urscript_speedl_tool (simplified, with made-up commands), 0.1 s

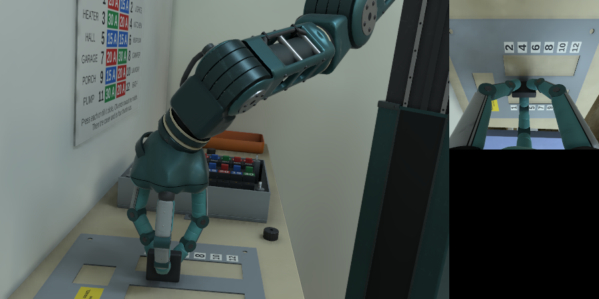R -50 265 522, 0 100 0, 87 0 -49, 17, tips 0 -16 153, 12 7 154, -17 10 153. Base. Camera 300, 2 23 97, 100 -10 0

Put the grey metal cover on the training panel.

speedl(in_tool([0.000, 0.000, 0.000, 0.00, 0.00, 0.00]), a=5)
rq_move(252)
set_thumb([0.000, 0.000, 0.000])
set_index([-0.013, -0.010, 0.003])
set_middle([0.000, 0.000, 0.000])
set_base([0.000, 0.000, 0.00])
